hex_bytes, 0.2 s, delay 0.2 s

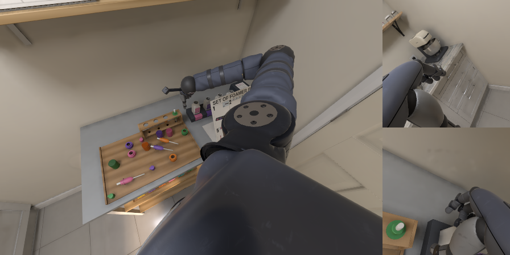R -44 532 552, 0 100 0, -20 0 98, 38, tips 15 12 125, 16 85 126, 6 44 74, -10 40 66, -21 39 59. L -553 317 -188, -33 94 10, 90 34 -26, 96, tips 15 12 123, 21 -106 124, 4 -106 125, -13 -107 122, -28 -104 102. Base. Head -54 55. Camera 703, 0 82 57, 100 0 0

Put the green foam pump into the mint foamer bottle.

8EC7B17D07F97FD79CB6E8008008008007F2801800800800800800800800800800800800800800800800000800800800800800800800800800800800800800800800800800800800800
